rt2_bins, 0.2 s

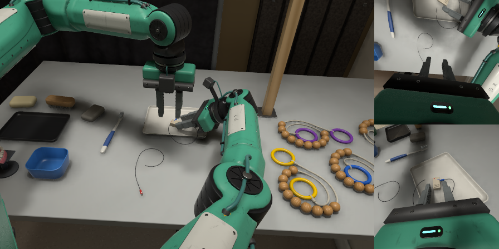R 629 291 27, -41 72 -56, 86 51 2, 30. L 516 199 169, -2 -4 -100, 72 -69 1, 30. Camera 205 -252 572, 49 60 -63, 80 -61 4

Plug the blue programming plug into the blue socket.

0 131 123 149 128 129 127 138 128 128 128 128 128 128 185
